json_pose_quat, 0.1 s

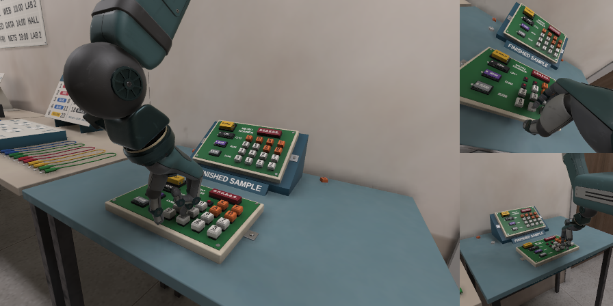R 346 8 56, -5 16 -99, 96 -26 -9, 18, tips 15 24 124, 15 71 126, 7 43 74. Base. Camera 102 -249 272, 82 50 -29, 53 -85 5
{"arm": {"position": [0.346, 0.008, 0.056], "rotation": [0.077, -0.792, -0.605, -0.027], "gripper": 0.018, "thumb": [0.015, 0.024, 0.124], "index": [0.015, 0.071, 0.126], "middle": [0.007, 0.043, 0.074]}, "base": [0.000, 0.000, 0.000]}

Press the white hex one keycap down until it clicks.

{"arm": {"position": [0.348, 0.011, 0.067], "rotation": [0.083, -0.788, -0.610, -0.020], "gripper": 0.016, "thumb": [0.015, 0.025, 0.124], "index": [0.015, 0.069, 0.126], "middle": [0.007, 0.043, 0.072]}}
